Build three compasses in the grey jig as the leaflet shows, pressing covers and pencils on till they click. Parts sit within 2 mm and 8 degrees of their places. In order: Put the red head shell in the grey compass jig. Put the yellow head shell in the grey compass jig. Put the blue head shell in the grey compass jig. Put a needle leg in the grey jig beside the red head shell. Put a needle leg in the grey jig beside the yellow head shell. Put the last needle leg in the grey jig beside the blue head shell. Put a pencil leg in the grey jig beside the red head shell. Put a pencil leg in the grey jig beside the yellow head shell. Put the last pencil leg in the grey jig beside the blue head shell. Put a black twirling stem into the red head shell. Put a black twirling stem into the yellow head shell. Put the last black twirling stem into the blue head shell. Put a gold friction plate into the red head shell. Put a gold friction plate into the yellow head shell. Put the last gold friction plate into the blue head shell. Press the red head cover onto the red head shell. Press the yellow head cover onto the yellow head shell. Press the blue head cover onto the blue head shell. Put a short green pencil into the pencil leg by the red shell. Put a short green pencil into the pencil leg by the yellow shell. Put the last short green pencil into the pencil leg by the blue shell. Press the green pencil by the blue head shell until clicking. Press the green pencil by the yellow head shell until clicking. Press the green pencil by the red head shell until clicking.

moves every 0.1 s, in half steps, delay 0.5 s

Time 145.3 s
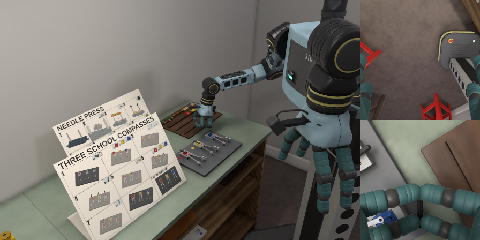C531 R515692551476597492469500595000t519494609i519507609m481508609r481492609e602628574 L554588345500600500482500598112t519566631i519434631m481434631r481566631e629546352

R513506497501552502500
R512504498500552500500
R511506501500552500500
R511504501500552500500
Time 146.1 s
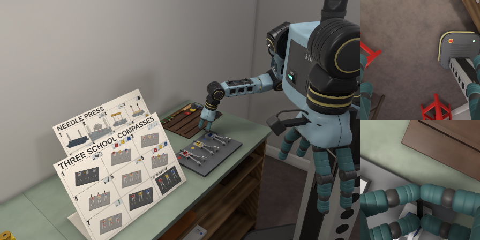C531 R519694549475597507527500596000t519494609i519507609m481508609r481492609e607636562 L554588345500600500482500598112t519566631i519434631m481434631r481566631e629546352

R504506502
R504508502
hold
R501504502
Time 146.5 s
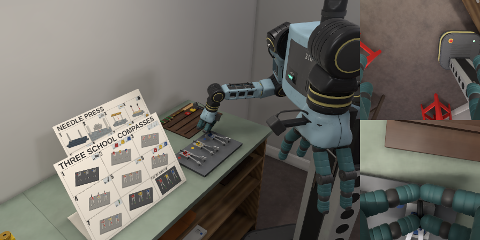C531 R520695549478597513553501585000t519494609i519507609m481508609r481492609e608640555 L554588345500600500482500598112t519566631i519434631m481434631r481566631e629546352

hold
hold
hold
hold
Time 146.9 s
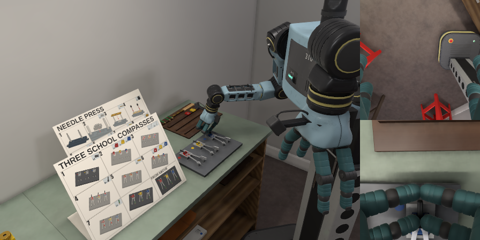C531 R521696550480597516564500577000t519494609i519507609m481508609r481492609e607641553 L554588345500600500482500598112t519566631i519434631m481434631r481566631e629546352

R501502502
R501504502500502500500
R501506502
R501506502
Rt500499500i500500499m500500499r500500499
Rt500496500i500503500m500503500r500497500
R501502502t500494500i500506500m500505500r500495500
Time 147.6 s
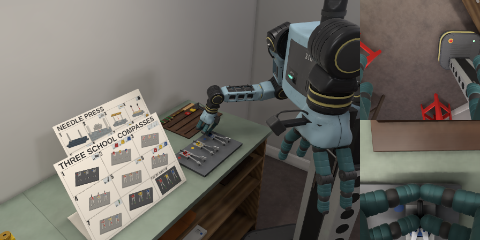C531 R521696550480597517564500577000t519494609i519507609m481508609r481492609e607641553 L554588345500600500482500598112t519566631i519434631m481434631r481566631e629546352

Rt500494500i500505501m500505501r500495501
Rm500505501r500495501
Rm500504501r500496501
Ri500501500m500501500r500496501
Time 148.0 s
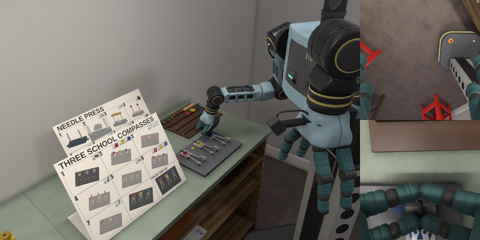C531 R521697550481597517564500576000t519494609i519507609m481508609r481492609e607641552 L554588345500600500482500598112t519566631i519434631m481434631r481566631e629546352

Rr500499500
Rr500501500
hold
hold
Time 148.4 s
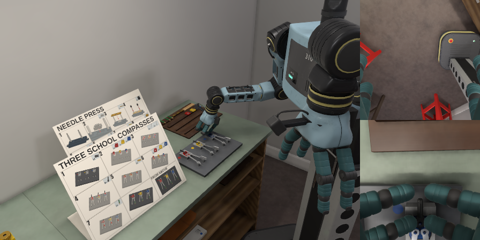C531 R521697550481597517564500576009t519487609i519512609m481512609r481489608e607641552 L555588345500600500482500598112t519566631i519434631m481434631r481566631e629546352

R501486502
R498474504
R482466525501500504500
R461468550504500507500t500496500i500504500m500503500r500496500
R441478576508500509500
R427486593508500509500t500497500m500503500e447494533
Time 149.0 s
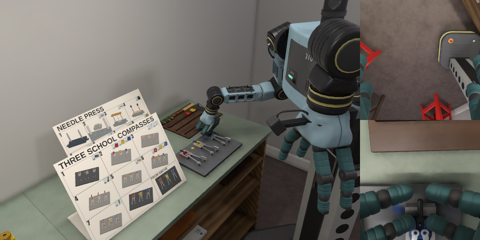C531 R521697550481597517564500576010t519487609i519513609m481514609r481487609e607641552 L554588345500600500482500598112t519566631i519434631m481434631r481566631e629546352

R418492603509498511500e441490535
R417494607510498512500e438488535
R417494607510500512500e439486529
R417494607510500512500e436484526
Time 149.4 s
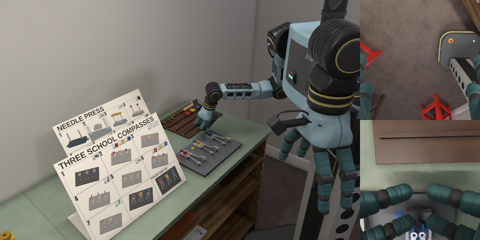C531 R517693554479596518564500577014t519485609i519515609m481515609r481485609e606641553 L555588345500600500482500598112t519566631i519434631m481434631r481566631e629546352

R417494607511500514500e434482523
R417496607511500514500e432480522
R420498604511500514500
R423502599510498512500
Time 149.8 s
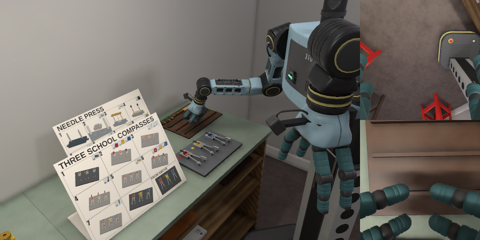C531 R504692570474594522564500577018t519483609i519517609m481517609r481483609e597640558 L554588345500600500482500598112t519566631i519434631m481434631r481566631e629546352

R433508586509498511500
R447512571508500509500
R462516552506500508500
R475516533
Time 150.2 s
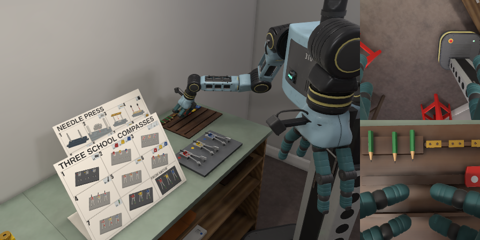C531 R491691587468591527564500577018t519483609i519517609m481517609r481483609e586637562 L554588345500600500482500598112t519566631i519434631m481434631r481566631e630546352

R488512517
hold
hold
hold
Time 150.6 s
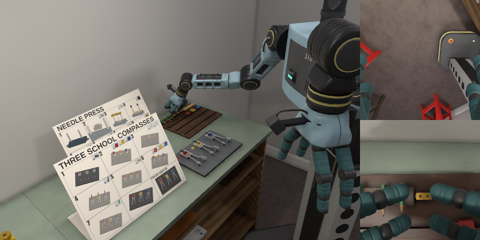C531 R480693601463588530564500577018t519483609i519517609m481517609r481483609e574634564 L554588345500600500482500598112t519566631i519434631m481434631r481566631e630546352

hold
R498510501
R497520503
R497526503
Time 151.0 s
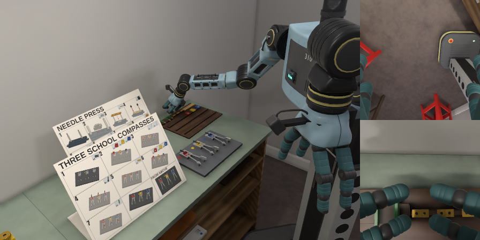C531 R477694604462587532563500577018t519483609i519517609m481517609r481483609e570632564 L554588345500600500482500598112t519566631i519434631m481434631r481566631e630546352

R500524503
R501520502
R503514500
hold
hold
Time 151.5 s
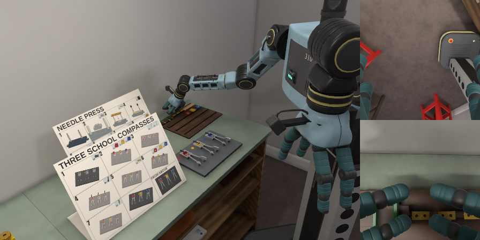C531 R477697604462587532563500577018t519483609i519517609m481517609r481483609e569632563 L554588345500600500482500598112t519566631i519434631m481434631r481566631e630546352

hold
Rt500505500i500495500m500495501r500504501
hold
Rt500505500i500495500r500505500
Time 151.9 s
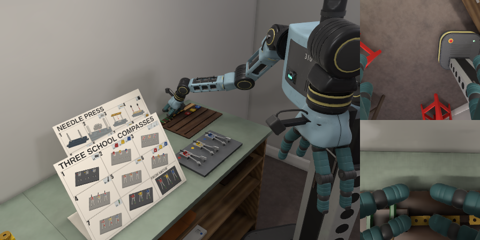C531 R477700604462587532563500577018t519483609i519517609m481517609r481483609e568632562 L554588345500600500482500598112t519566631i519434631m481434631r481566631e630546352

Rt500505500i500495500m500495500r500499500
Rt500505500i500495500m500499500r500499499
Rt500505500i500495500m500500499
Rt500505500i500495500m500501500
Rt500500499i500500499m500499500r500501500
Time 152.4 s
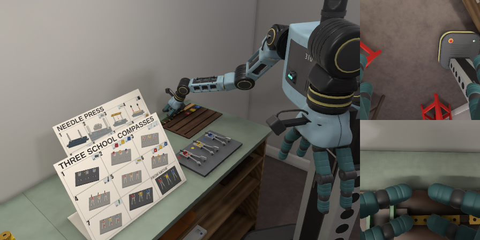C531 R477700604462587532563499577012t519486609i519514609m481514609r481485609e567632562 L554588345500600500482500598112t519566631i519434631m481434631r481566631e630546352

Rt500500499i500499498m500497499r500503499
R503496500
R503488500t500501500i500498499m500496499r500503499
R502478499t500501500
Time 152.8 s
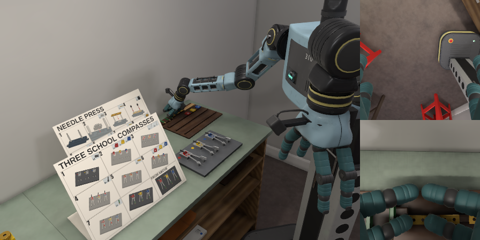C531 R477700604462587532563499577000t519492609i519509609m481512609r481484609e567632562 L555588345500600500482500598112t519566631i519434631m481434631r481566631e629546352

R502468496
R506466488r500504498
R506470482
R505480483
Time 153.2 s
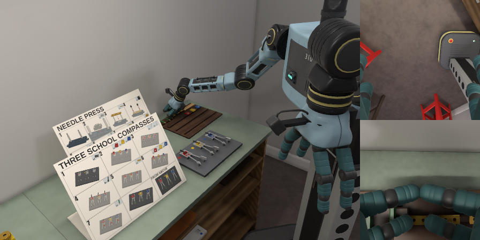C531 R477700604462587532563499577000t519493608i519507608m481512609r481485609e567632562 L554588345500600500482500598112t519566631i519434631m481434631r481566631e630546352

R504490489
hold
hold
hold
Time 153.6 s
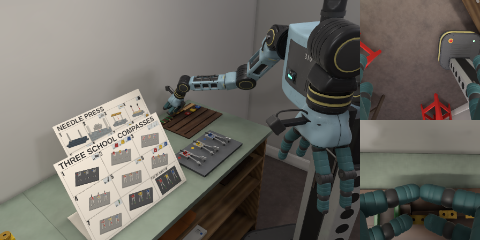C531 R477695603462587532563500577000t519493609i519507608m481512609r481484610e569633563 L554588345500600500482500598112t519566631i519434631m481434631r481566631e630546352

R504490489
R510484474
R519482444e533514496
R526484414e542522489
R533490388e546528478
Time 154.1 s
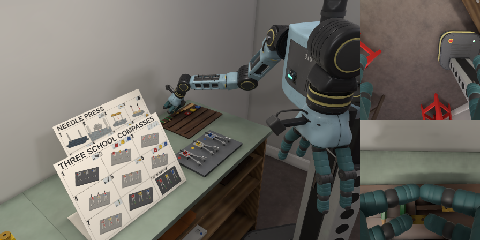C531 R477693601462587532563499577000t519493609i519507608m481512610r481484609e571633563 L554588345500600500482500598112t519566631i519434631m481434631r481566631e630546352

R534494371498502501500e545530466
R535498363e540530457
R534500361e533530452
R533500360e526528450
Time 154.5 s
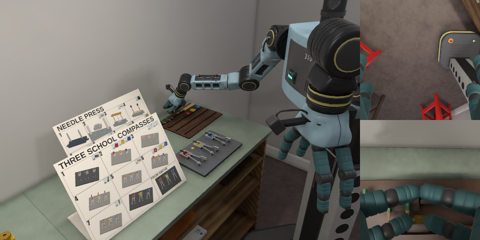C531 R478692598462587532563500577000t519493609i519507608m481512610r481484609e574634563 L554588345500600500482500598112t519566631i519434631m481434631r481566631e630546352

R531500358e520528448
R530498357e514524445
R529498358500502500500e509522441
R526498358e502520436
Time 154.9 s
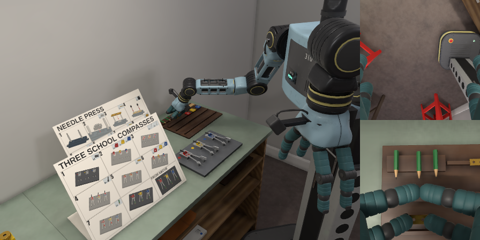C531 R483690579461586532564500577000t519493609i519507608m481512610r481485609e581639558 L554588345500600500482500598112t519566631i519434631m481434631r481566631e629546352

R524500359e498518434
R521502361e496516431
R521504367e491512432
R518506380e491508438
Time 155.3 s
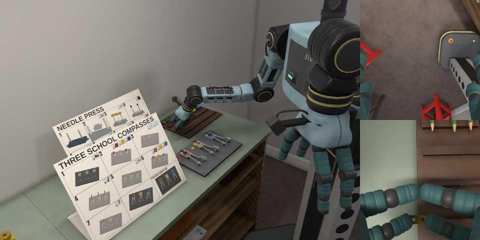C531 R488690556461586532564500577000t519493609i519507608m481512610r481485609e585643550 L554588345500600500482500598112t519566631i519434631m481434631r481566631e629546352

R516510399499502498500e490504446
R512514426
R508516450
R504516473498500501500
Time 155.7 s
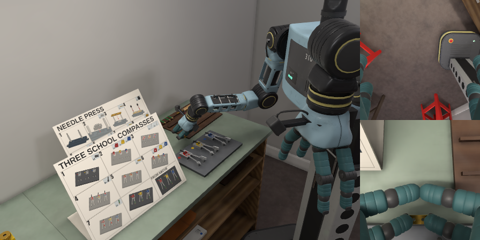C531 R492690534462586533565500576000t519493609i519507608m481512610r481485609e586646540 L554588345500600500482500598112t519566631i519434631m481434631r481566631e629546352

R501512489e505502481
R502508499
hold
hold
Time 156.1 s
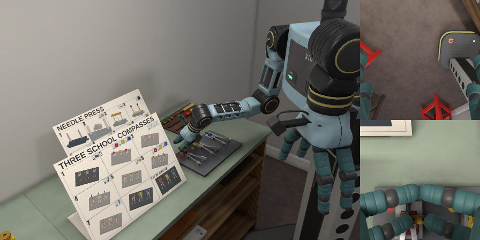C531 R494692516462587533565499576000t519493609i519507608m481512610r481485609e584647531 L554588345500600500482500598112t519566631i519434631m481434631r481566631e630546352

R501500502
hold
hold
hold
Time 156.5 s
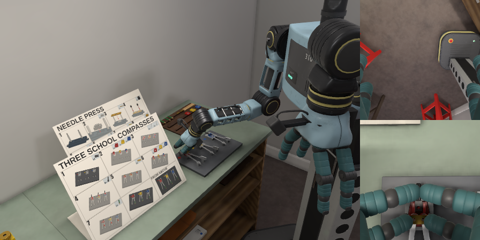C531 R495694512462587533565500576000t519493609i519507608m481512610r481485609e585648528 L554588345500600500482500598112t519566631i519434631m481434631r481566631e630546352

hold
hold
R503500503
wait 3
R500502503
hold
R500504503
hold
R503504503
R503504503m500497498
